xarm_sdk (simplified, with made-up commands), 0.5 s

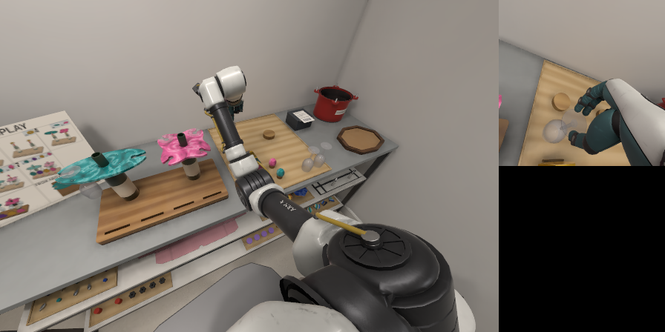R 621 -341 226, 0 -1 -100, 86 -50 1, 32, tips 15 22 125, 24 67 126, 6 70 126, -10 43 56, -22 42 51. Base. Head -35 45. Camera 85 -50 622, 54 -40 -74, -57 -82 3
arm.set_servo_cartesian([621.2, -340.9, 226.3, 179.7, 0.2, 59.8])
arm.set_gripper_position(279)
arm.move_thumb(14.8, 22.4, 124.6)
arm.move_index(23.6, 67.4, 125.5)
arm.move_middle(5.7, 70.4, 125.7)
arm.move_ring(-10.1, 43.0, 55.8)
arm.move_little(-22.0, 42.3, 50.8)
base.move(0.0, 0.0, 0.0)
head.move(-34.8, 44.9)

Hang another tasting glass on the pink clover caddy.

arm.set_servo_cartesian([630.6, -306.7, 230.1, 179.8, 0.1, 59.8])
arm.set_gripper_position(148)
arm.move_thumb(15.7, 32.7, 122.7)
arm.move_index(23.0, 62.8, 124.5)
arm.move_middle(5.6, 65.0, 124.1)
arm.move_ring(-10.4, 42.4, 56.1)
arm.move_little(-21.3, 41.5, 51.5)
base.move(0.0, 0.2, 0.0)
